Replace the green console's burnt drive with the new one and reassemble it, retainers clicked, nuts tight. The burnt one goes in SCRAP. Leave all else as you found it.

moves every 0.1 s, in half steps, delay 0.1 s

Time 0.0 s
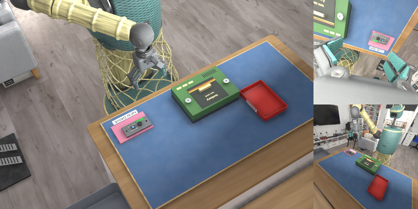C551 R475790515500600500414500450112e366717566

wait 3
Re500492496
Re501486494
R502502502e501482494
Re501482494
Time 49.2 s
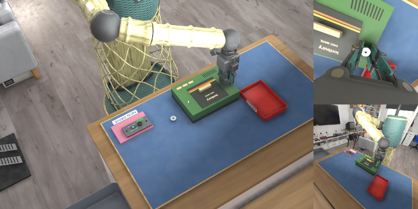C551 R555830544499600499573501569021e441737534

R505492507504398498500e493524491
R505492507502398498500e497520494
R505492507502420498500e496514496
R505492507502460498500e498508498
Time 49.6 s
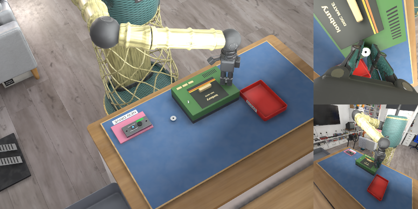C551 R555830543499600499506501600021e440742532

hold
hold
R500498502500500500500
hold
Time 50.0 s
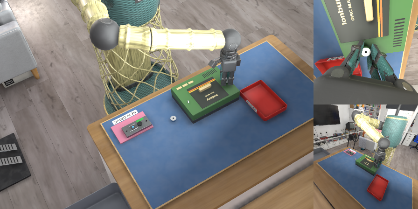C551 R555830543499600500496500600021e440742532

hold
hold
R504496504500506500514
R505494507500516498500
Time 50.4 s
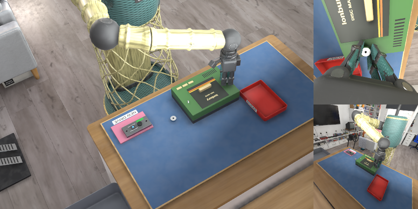C551 R555830543499600500496500600021e440742532

R505494507500550498500e502492502
R502498502500584500500
R500500500500600500500e505480507
R500500500500602500500
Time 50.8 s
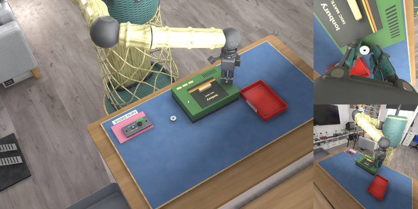C551 R556829544500600500540500592035e441738533

R500500502500602500500e507478509
R500498502500602500500
R498502500500604500500e507478509
R500498500500604500500
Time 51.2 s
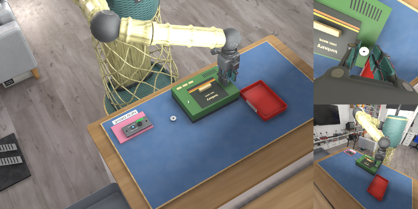C551 R556829544500600500592500538035e442733535

R500500500500602502500e511476511
R502500500500604502500
R500500500498606500500e510468515
R500498502498608500500
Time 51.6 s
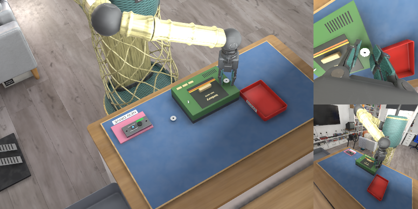C551 R556829544500600500592501462035e445727538

R500498502500608500500e512468517
R500500500500608500500e512470517
R500502500500606502500
R500500500500606502500e517464524
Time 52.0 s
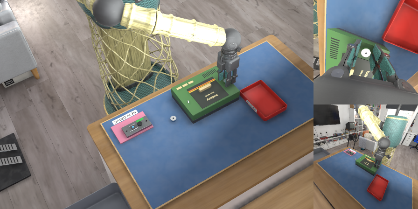C551 R556830544500600500536500407035e448719543

R500498500498608500500e517464524
R500500500498608500500
R498500500500610500500e522460533
R500500502500612500500e524462535
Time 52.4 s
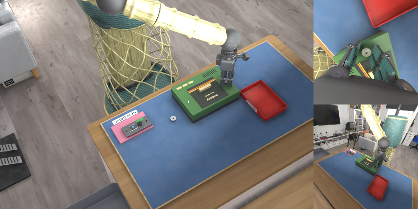C551 R556830544500600500457500410035e452711549

R500498500500612502500
R500498500498612502500e531460542
R500500500498614500500
R500500500500618500500
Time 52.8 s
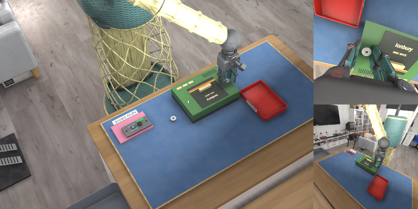C551 R556830544500600500404500472035e459702558

R500498500500618500500e540462555
R500500500498618502500
R498500500498618502500e542470559
R500498500498618500500
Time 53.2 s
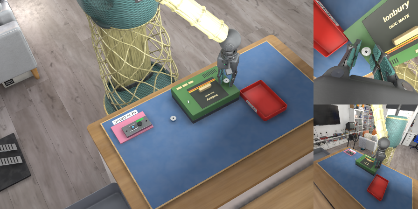C551 R556830544499600500418499557035e468695571

R500500500500618500500
R500500500500618500500e547482564
R500500500498618500500
R500498500498610500500e543488563
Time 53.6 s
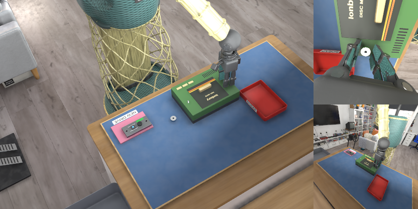C551 R556830544500600501493499600035e478690585

R500498500498568500500
hold
R498502500500502502500
hold
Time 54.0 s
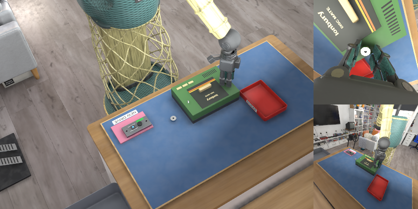C551 R556830544500600500534500594035e482690591

hold
R500498500500500500480
hold
hold
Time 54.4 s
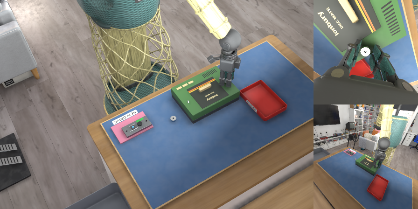C551 R556830544499600500534500594023e482690591

hold
R502500500500490500500
R502500500500450500492
R502500502502406500500e460508443
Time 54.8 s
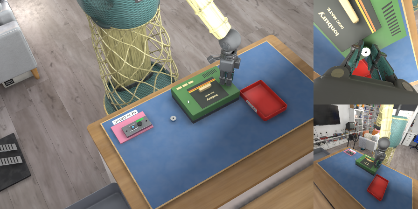C551 R556830544499600500527500596022e480690589

R502500502502386498500
R502500502504380498500e444518423
R502500502504380498500
R502500502502380500500e448530428
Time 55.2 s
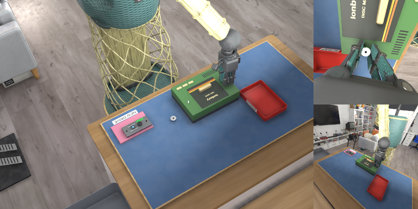C551 R556830544499600499446500584022e470693574

R502500502502380500500
R502500502504380498500
R504498502504382498500e455542434
R504498504502382500500
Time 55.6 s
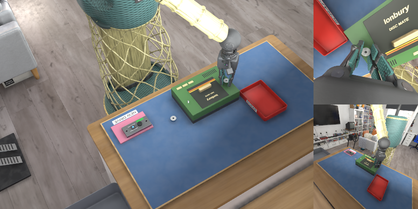C551 R556830544499600500401499511022e461700561

R504498504502384498500e460544445
R504498504502386498500
R504498504504386498500e465548452
R504498504504386500500
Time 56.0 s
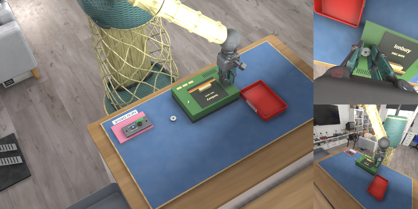C551 R556830544499600499427499432021e454709551

R504498504502388498500e470546460
R504498504502390498500
R504496504504392498500e476544467
R504496504504392498500e477544469
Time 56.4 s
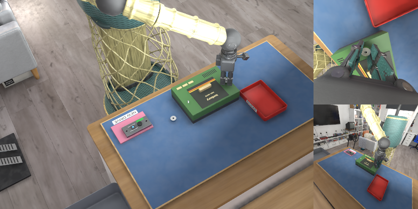C551 R556830544499600499501499400021e449718544

R504496504502392498500e481542474
R506496505502390498500
R506496505502390498500e484538478
R506496505502392498500
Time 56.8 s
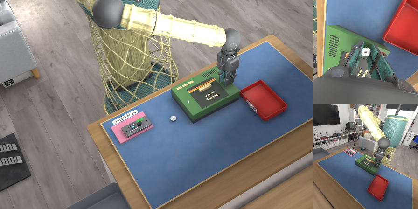C551 R555830544499600499573500432021e445726539

R506496505502392498500e488536483
R506496505502394500500
R506494505502396500500e489532487
R506494505502396498500
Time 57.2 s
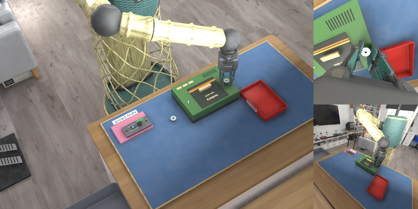C551 R555830544499600499600501504021e443732536

R506494505502396498500e491526489
R506494505502396498500e491528489
R506494505502396498500
R506494505502396498500e493524491
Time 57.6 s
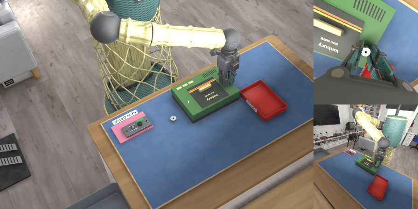C551 R555830544499600499569501573021e441738533

R505494507502396498500
R505494507502398498500e495526491
R505492507502430500500
hold
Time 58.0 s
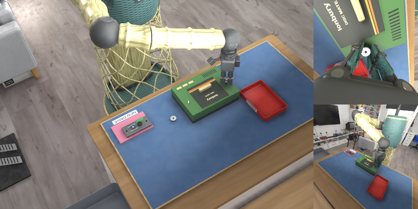C551 R555829544499600499502501600021e440742532

R505494507502494498500
hold
hold
R500500502500500500500
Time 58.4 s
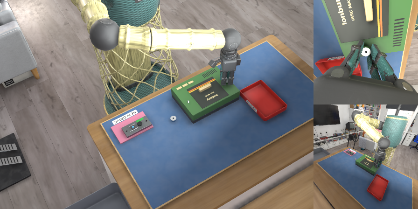C551 R555829544499600500496500600021e440742532

hold
hold
R502500502
R500500500
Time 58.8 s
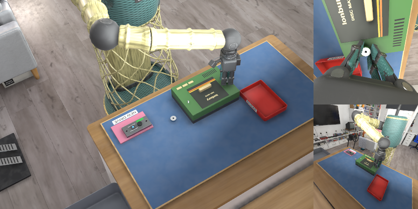C551 R555829544499600500496500600021e440742532

hold
hold
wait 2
R504496502500504500514
R506494505500516498500
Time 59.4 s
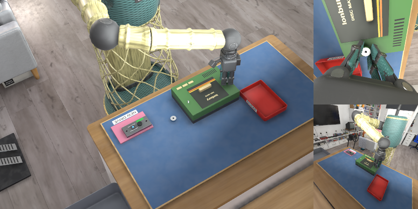C551 R555829543499600500496500600021e440742532

R504494504500550498500e502490502
R500498502500584500500
R500500502500600500500e505480507
R502500502500602500500
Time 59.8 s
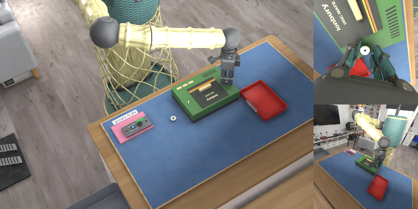C551 R556829544500600500540500592035e441738533

R500500500500602500500e507482507
R500498500500602500500
R500502502500602500500e507478509
R500500502500604502500
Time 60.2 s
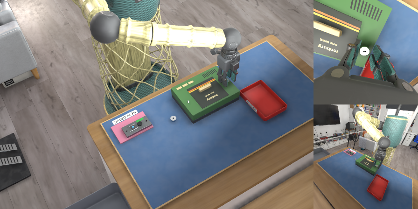C551 R556829544500600500592500538035e442734535

R500500500500604500500e509474511
R500498500498604500500
R498500500498606500500e511472513
R500498500500608500500
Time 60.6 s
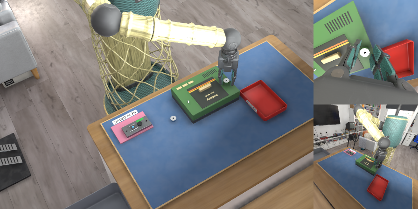C551 R556829544500600500592500462035e444727538

R500500500500608500500e514468518
R500500500500606502500e516468520
R500500502500606502500
R500500500500608500500e518464522
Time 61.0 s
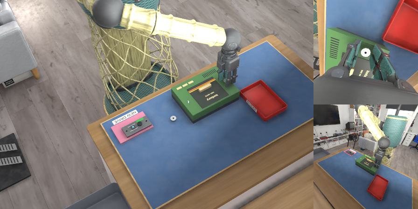C551 R556829544500600500536500407035e448720542

R500498500498608500500e516466522
R500500500498608500500
R500500500500610500500e523462531
R500500500500612500500
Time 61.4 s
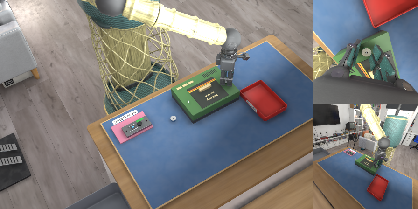C551 R556829544500600500457500410035e452712548

R500500500500612502500e528460537
R500498500500612502500
R500500500498614500500e531460544
R500500500498616500500
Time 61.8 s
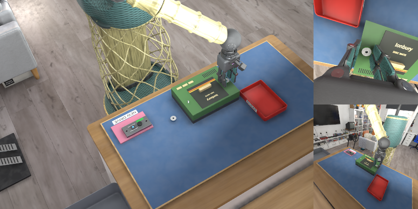C551 R556829544500600500404500473035e458703557

R498500500500618500500e538462553
R500498500500618500500e540464557
R500498500498618502500e542468559
R500500500498618502500
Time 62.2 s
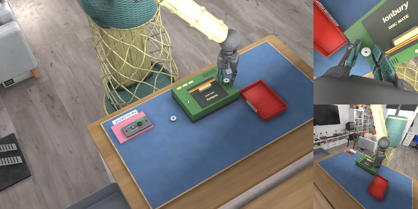C551 R556830544500600500418500557035e467695569

R500500500498618500500
R500500500500618500500e545480564
R498498500500618500500
R498498498498610500500e541488561
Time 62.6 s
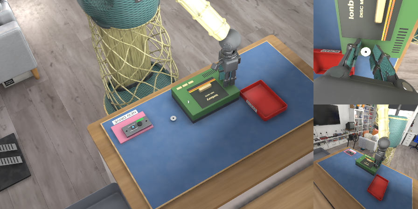C551 R556830544500600501493499600035e477690584

R500500500498568500500
R500500502500524500500
R500500500
hold
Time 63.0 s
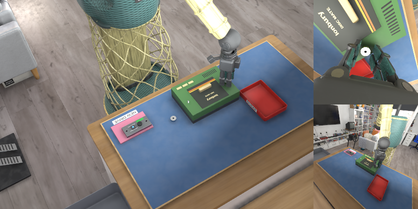C551 R556830544500600500535500594035e480690589

R500500500500498502480
hold
hold
hold
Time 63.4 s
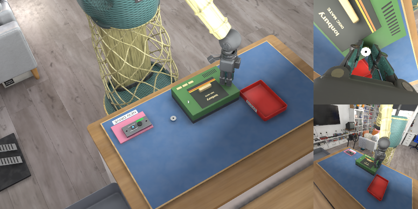C551 R556830544499600500534500594021e480690589

R500500500500492498500
R500500500500450498493
R500500500500406500500e462508445
R500500500502386500504
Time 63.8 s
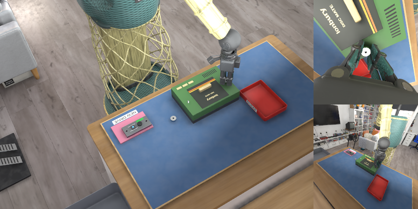C551 R556830544499600500509500600021e476690583

R502500500502382498500
R502500502502382498500e448526428
R502498502502382500500
R502498502504382500500e450536430
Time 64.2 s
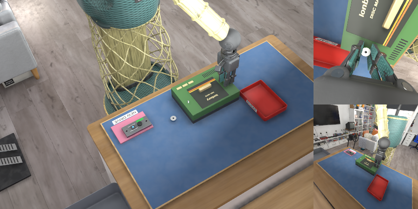C551 R556830544500600499429500570021e467695570

R502498502504382500500
R502498502504382500500e455542436
R502498502504382498500
R502498502504384498500e460544447
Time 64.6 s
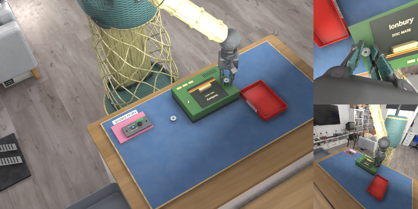C551 R556829544499600499401499489021e458703557

R504498504502386500500e465548452
R504498504502386500500
R504498504502388498500
R504498504502390498500e472542465
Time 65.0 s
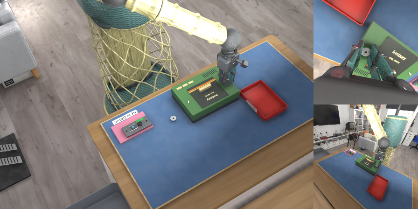C551 R556829544499600499443499418021e452712548

R504496504502390498500
R504496504504392498500e477542469
R504496504504392500500e479542471
R504496504502392498500
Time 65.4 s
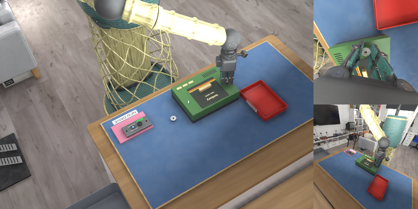C551 R556829544499600500521500402021e447721541

R504496504502392498500e482538478
R504496504502392498500
R504496504502392498500e486534482
R504496504502394500500e488536483
